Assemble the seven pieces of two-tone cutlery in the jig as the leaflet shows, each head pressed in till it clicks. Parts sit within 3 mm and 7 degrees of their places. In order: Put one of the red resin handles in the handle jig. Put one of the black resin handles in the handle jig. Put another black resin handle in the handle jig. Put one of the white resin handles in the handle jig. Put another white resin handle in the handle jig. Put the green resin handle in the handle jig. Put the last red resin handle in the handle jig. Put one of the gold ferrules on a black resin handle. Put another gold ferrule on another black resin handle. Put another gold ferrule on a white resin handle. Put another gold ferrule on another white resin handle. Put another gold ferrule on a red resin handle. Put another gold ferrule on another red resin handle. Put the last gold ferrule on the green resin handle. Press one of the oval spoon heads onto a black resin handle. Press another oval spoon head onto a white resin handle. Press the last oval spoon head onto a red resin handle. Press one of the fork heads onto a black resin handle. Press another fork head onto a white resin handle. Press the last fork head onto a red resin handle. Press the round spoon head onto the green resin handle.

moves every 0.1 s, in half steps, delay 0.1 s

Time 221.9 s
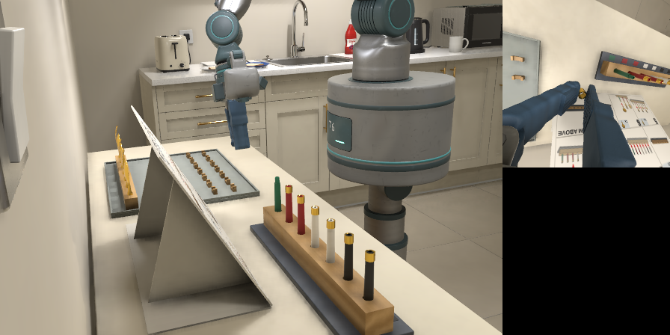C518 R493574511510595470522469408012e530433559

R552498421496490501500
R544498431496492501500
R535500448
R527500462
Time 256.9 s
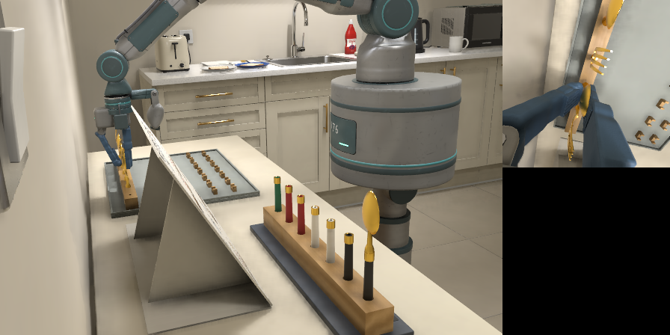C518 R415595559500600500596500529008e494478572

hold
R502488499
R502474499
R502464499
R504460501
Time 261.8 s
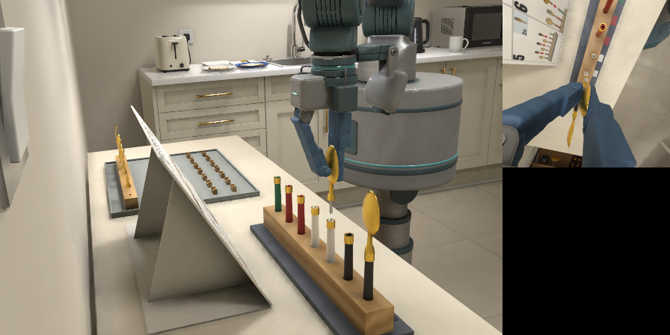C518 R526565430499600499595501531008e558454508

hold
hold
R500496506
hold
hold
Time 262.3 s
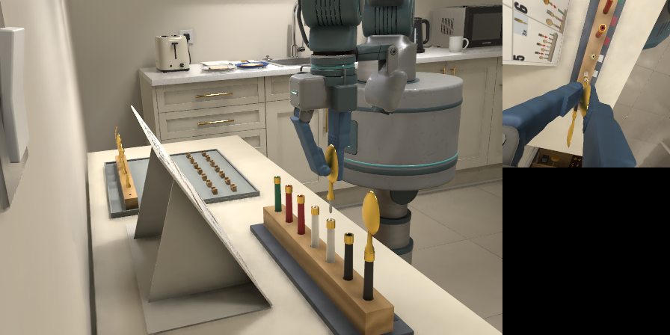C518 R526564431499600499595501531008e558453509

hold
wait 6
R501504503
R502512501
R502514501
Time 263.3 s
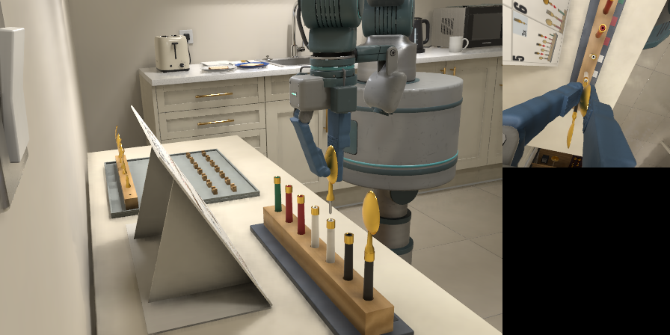C518 R526565431499600499595501531008e558454509

R502510501
R501508503
R501508503
hold
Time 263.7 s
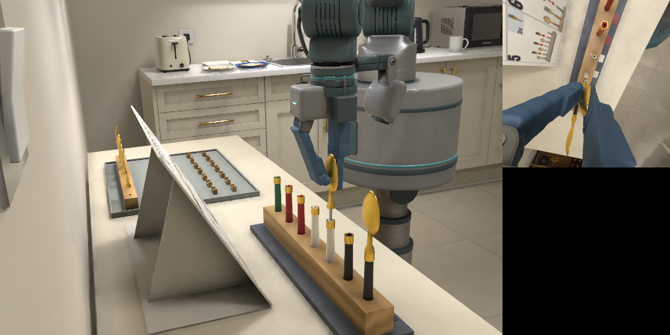C518 R526568430499600499595501531008e557455508

hold
hold
R503506505
R501514503
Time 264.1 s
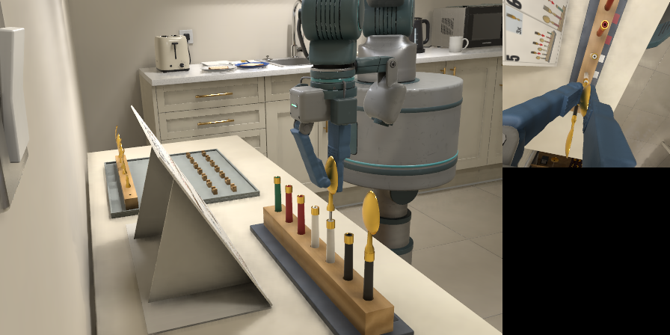C518 R526569430499600499595501531008e557456507

R501520503
R501526503
R503526505
R503530505
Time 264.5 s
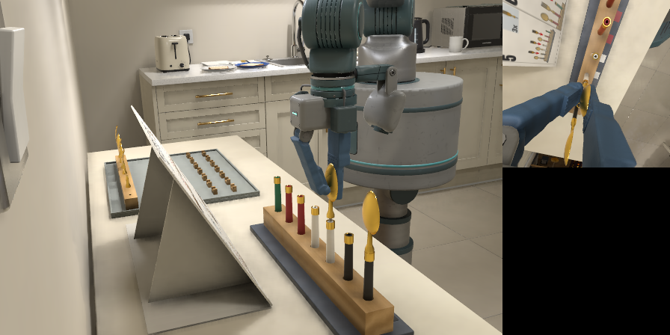C518 R526572430499600499595501531008e557458506

R503524505
hold
R503510505
R503502505
R503496505
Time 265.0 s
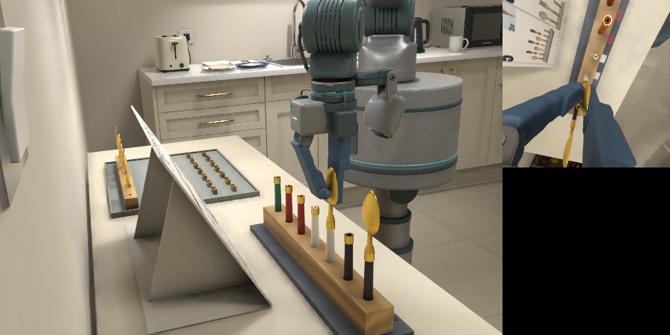C518 R526574430499600499595501531008e557459506

R503490505
R503488505
hold
hold
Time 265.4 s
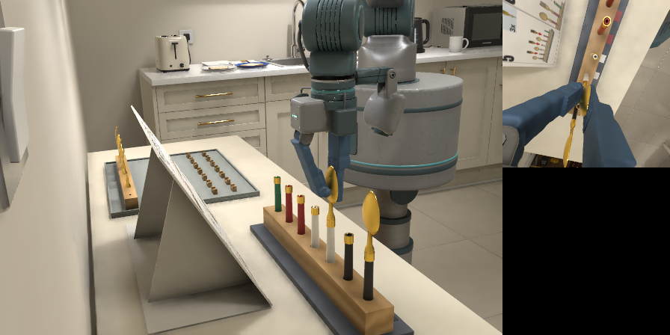C518 R526573430499600499595501531008e557458506

hold
R501502503
R501504504
R499502504
hold
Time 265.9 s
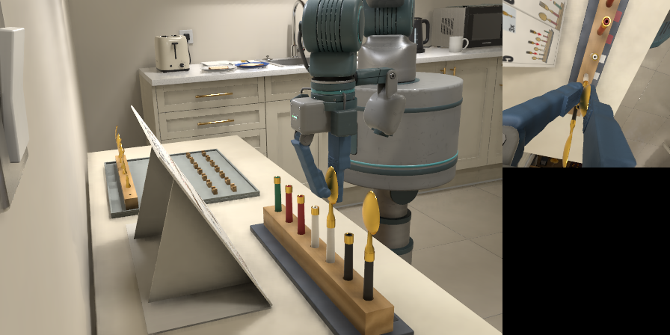C518 R526573430499600499595501531008e557458506

R501498503
hold
hold
hold
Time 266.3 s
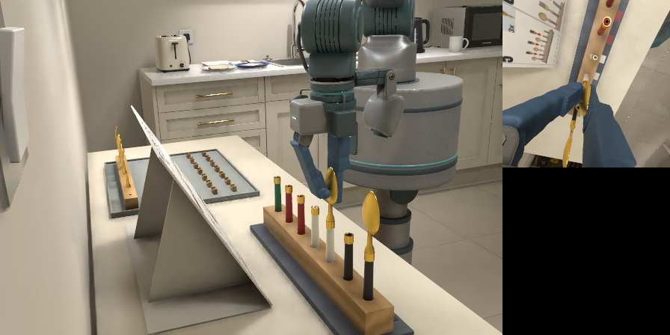C518 R526573430499600499595501531008e557458506

R501498503500500500514
hold
hold
hold
hold
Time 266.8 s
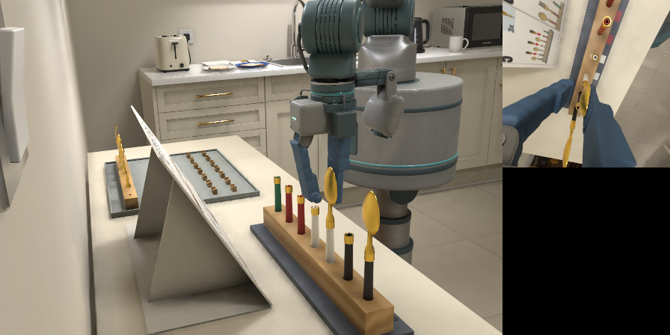C518 R526574430499600499595501531022e557458506

hold
R503488503
R507476504
R509458505
R507436504
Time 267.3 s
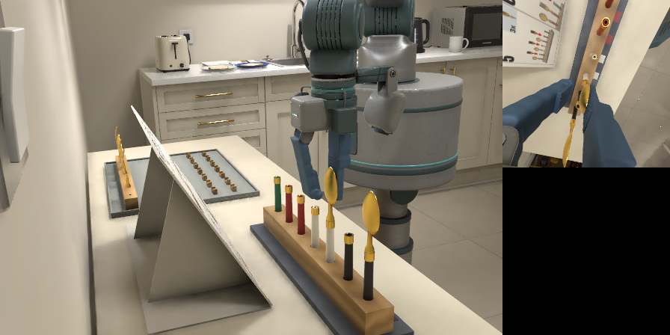C518 R527572431499600499595501531022e557457507

R502432507
R498446512
R489464528
R477476553503500499500
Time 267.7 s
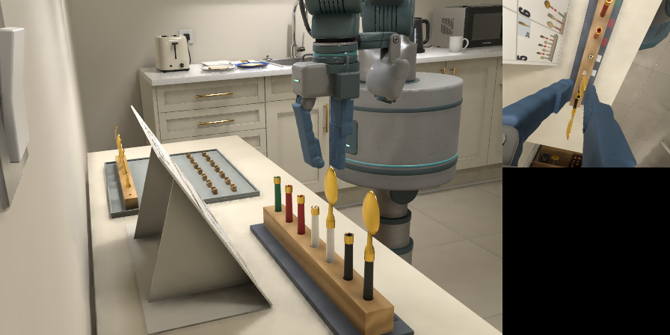C518 R527559432499600499595501531022e559450511

R465486577507502498500
R458492592510504495500
R457496597510504495500
R454496601508502494500
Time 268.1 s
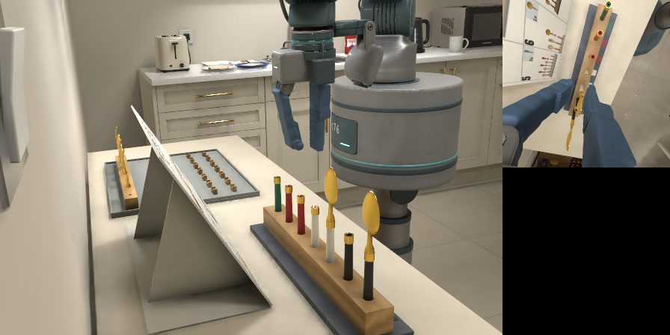C518 R520556446501600503596498529022e555443518

R455496601508502494500
R454496599508502494500
R454498599508502494500
R454498599508500494500
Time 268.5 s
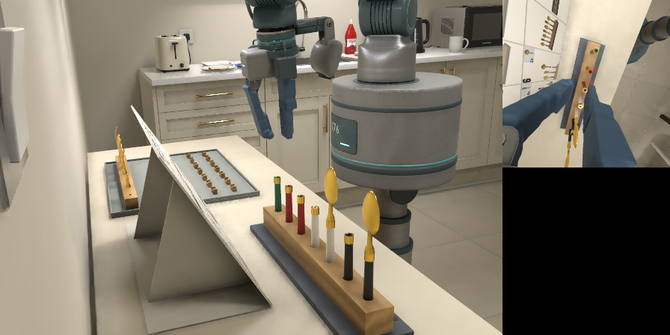C518 R509556468506599508596492527022e549437528

R455498599506500493500
R454496599504500493500
R452498599504502493500
R451498596502502494500
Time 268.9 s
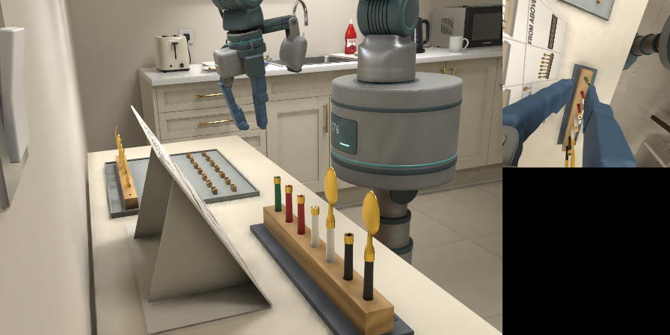C518 R499556489512599512595486527022e542434537

R450500594501500496500
R448502593501500496500
R444506592499502496500
R441508589497502495500
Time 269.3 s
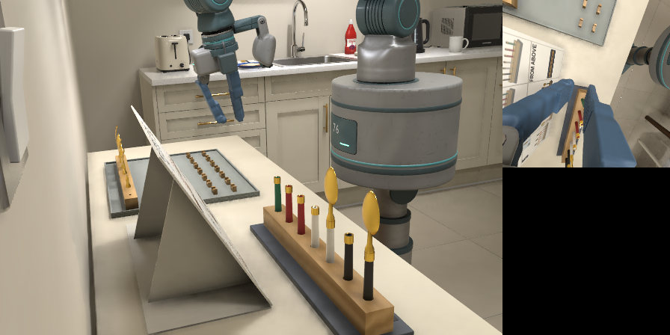C518 R488557510516598512595481526022e535433547

R440508587
R439508587498500499500
R435510584496500501500
R432514581496500501500
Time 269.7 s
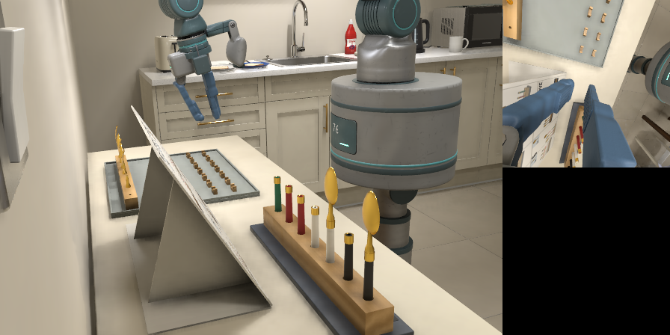C518 R474559529519598509594479525022e527435556

R431516578496500501500
R429516578495500503500
R427516575495498505500
R427518575496498507500
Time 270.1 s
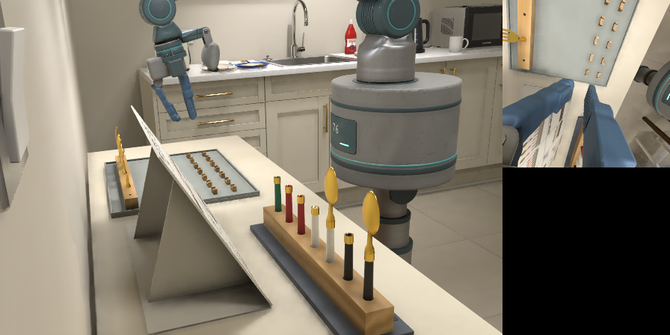C518 R458563546519598505594480526022e517440566

R427518575497498510500
R427518575497498510500
R425518572497498510500
R425520572497498510500
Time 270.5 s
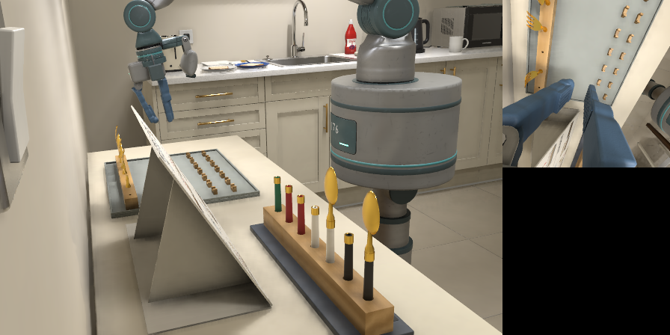C518 R442567563515599502595485528022e509447575

R424518573497498512500
R425518574498500512500
R425518573500500515500
R426520571500500515500
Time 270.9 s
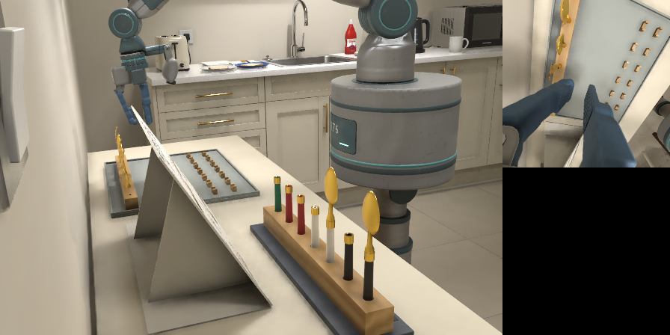C518 R425572579508600499595492529022e501457584

R431518567500500513500
R441516557501500509500
R452514546502502507500
R462512534
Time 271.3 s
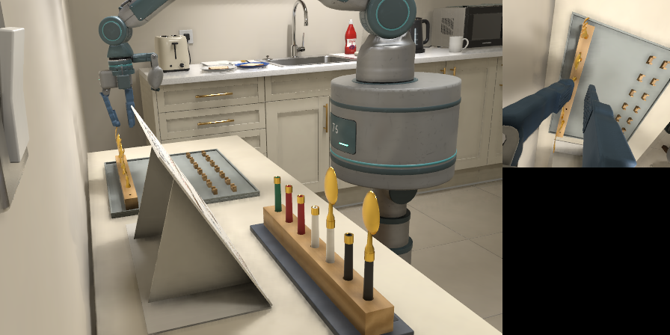C518 R409577596501600499596500529022e494473593

R474510523
R485508514
R494504507
R499500502
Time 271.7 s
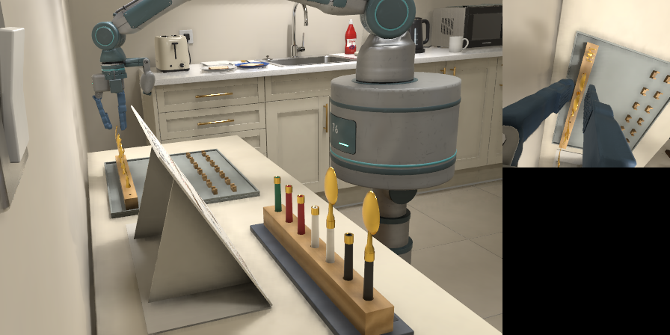C518 R404580601500600500596500529022e492479595

hold
hold
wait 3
R504496495
hold
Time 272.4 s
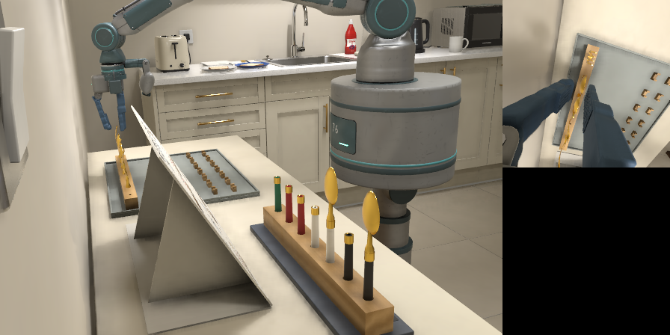C518 R403580601499600500596501529022e492479595

hold
R504498499
hold
hold
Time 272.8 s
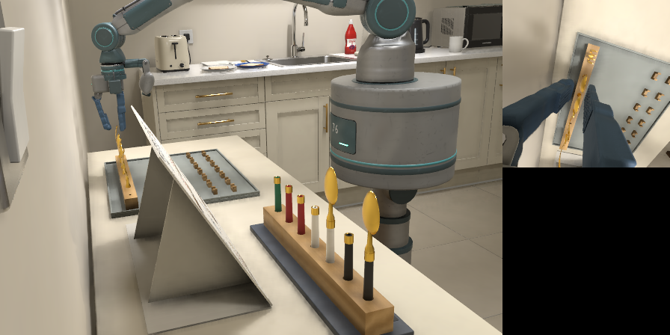C518 R403580601499600500596501529022e492479595

hold
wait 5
R504512499
R502530499
R502550499
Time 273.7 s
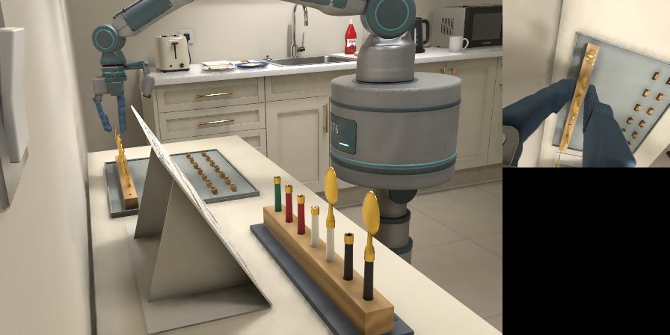C518 R403582601499600500596501529022e492480595

R501560498500498500500
R501550498
R499532498
R501512496
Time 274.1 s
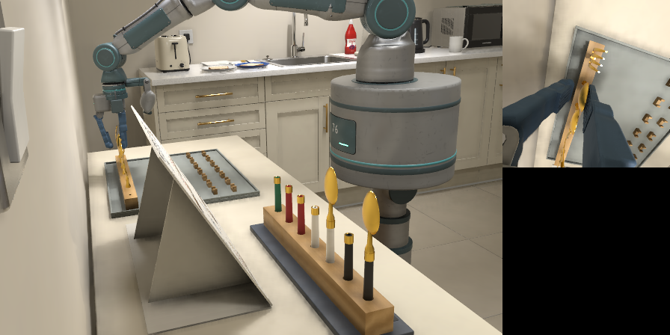C518 R403594601500600500596500530022e490489595

hold
hold
hold
R503498499500500500478
hold
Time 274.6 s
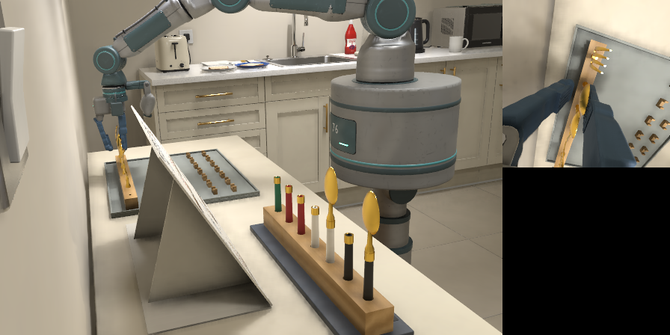C518 R402595600499600500596501530022e490491595

hold
R504496499
hold
hold
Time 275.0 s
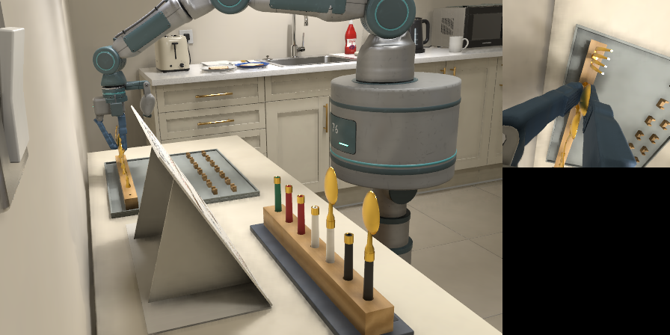C518 R402595600500600500596500530008e490491595

R503494499
R503482499
R504468499
R504460499
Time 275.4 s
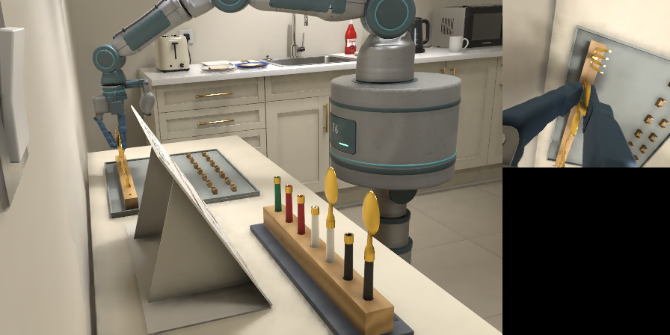C518 R402593600500600500596501530008e490490595

R503462499
R504476499
hold
hold
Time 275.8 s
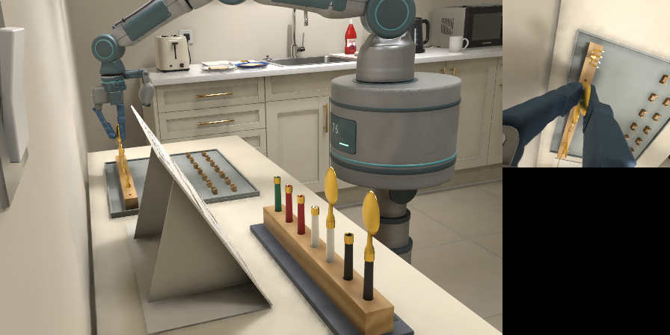C518 R402587600500600500596501530008e491485595

R503498499
R504494499
R516482496500502500500
R529466494
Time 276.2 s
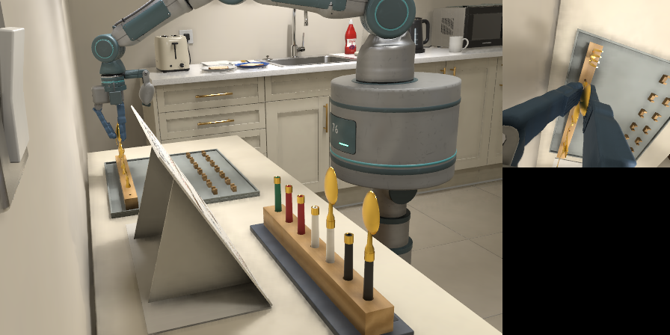C518 R403587600500600500596500529008e491485595

R545444491501504496500
R554430487500508494500
R555432483500508494500
R554442475500506494500
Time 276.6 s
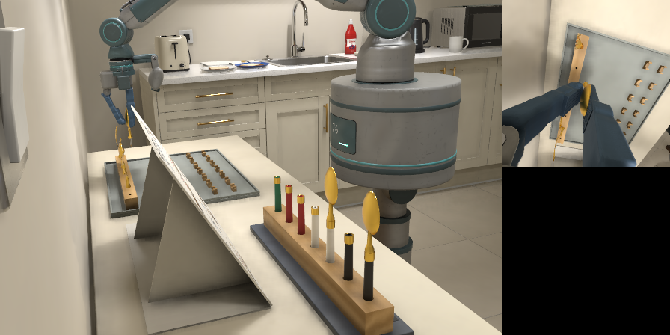C518 R412575598501600500597499525008e496470594

R557452461500504494500
R563460445500504492500
R569468432502504492500
R573474422502502492500
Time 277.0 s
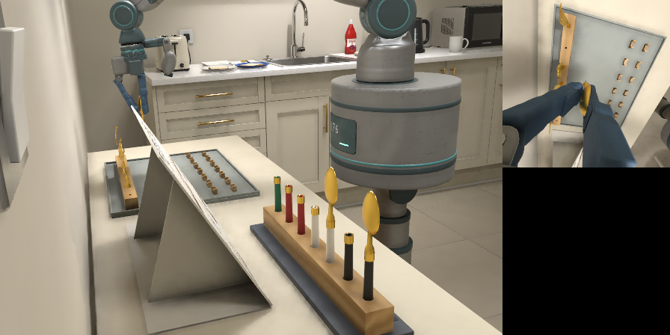C518 R424566589506600500597495522008e503455590

R572480415502502492500
R570486411502502492500
R570492408501502494500
R568496408503502496500
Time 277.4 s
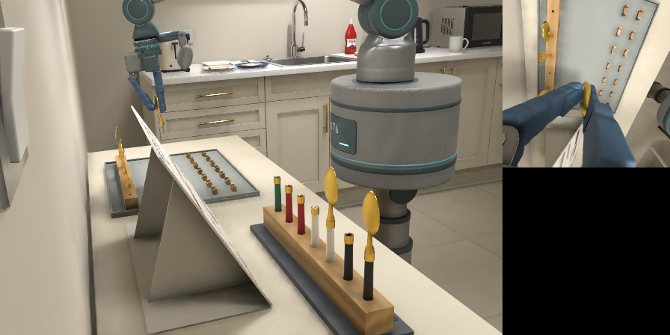C518 R440563571510599501597490520008e510445580

R567498410503502496500
R567498409503502496500
R565496409502502498500
R566496409
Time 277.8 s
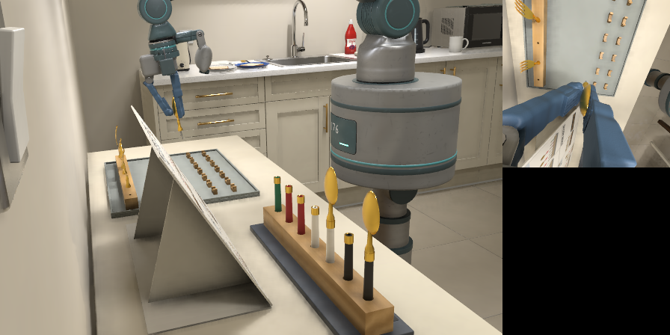C518 R454563551512599504598488518008e517439570

R565496410502500500500
R565498410
R565498410500500502500
R563496410500500502500
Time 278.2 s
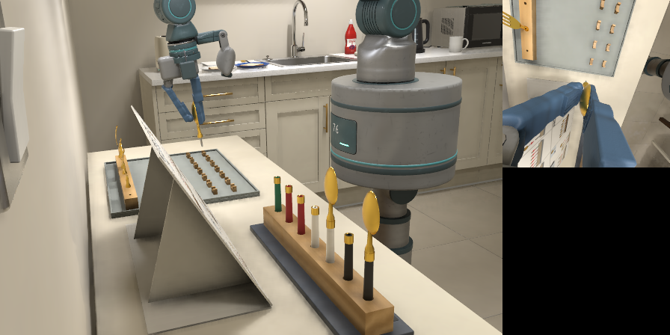C518 R468563530511599506598488518008e524436559

R563496412500498502500
R563498412499496504500
R564498410497496506500
R565498411497496505500
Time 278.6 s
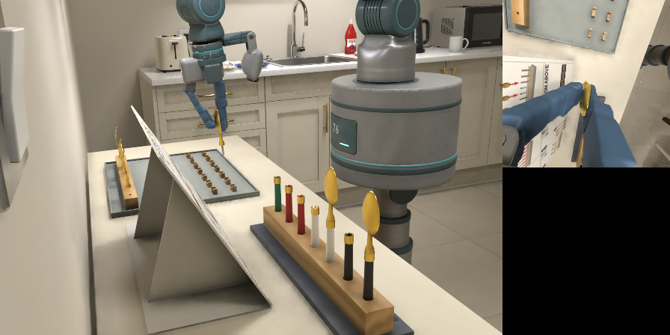C518 R481563510507600507598491519008e532434549

R563496411497496504500
R562496411495494503500
R563498411495492505500
R564498412493492504500
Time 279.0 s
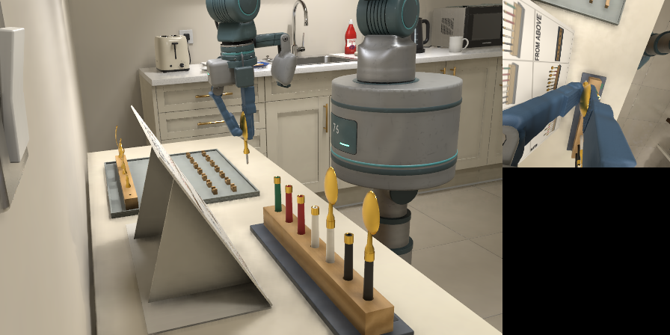C518 R495563490503600505597495523008e541434539

R563496413493492504500
R560496413493492504500
R555498422495494503500
R549500433496496501500
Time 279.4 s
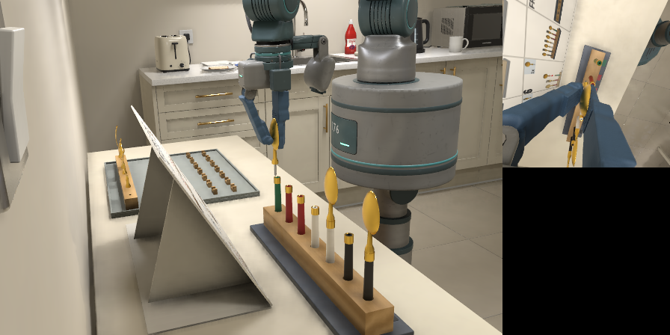C518 R509563470499600501596500529008e549435530

R539500447
R529500461498498499500
R520502475
R513502485
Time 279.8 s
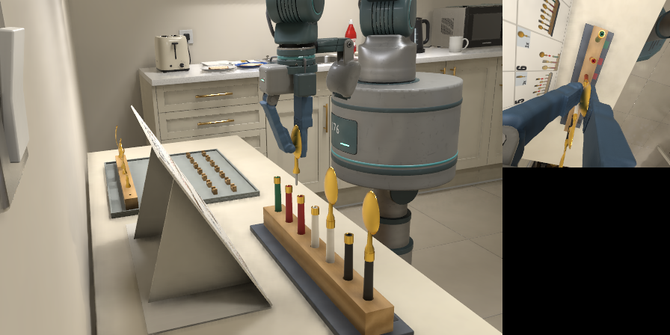C518 R517564459499600500595501531008e553438524

R506500496
hold
R501496503
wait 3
R501498504
R500498506
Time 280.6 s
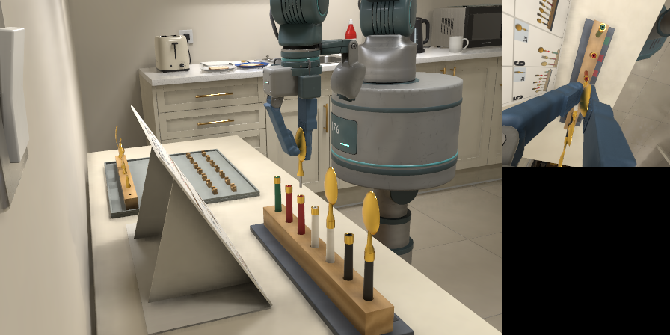C518 R518564457499600500595501531008e554439523

hold
hold
hold
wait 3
R503506503
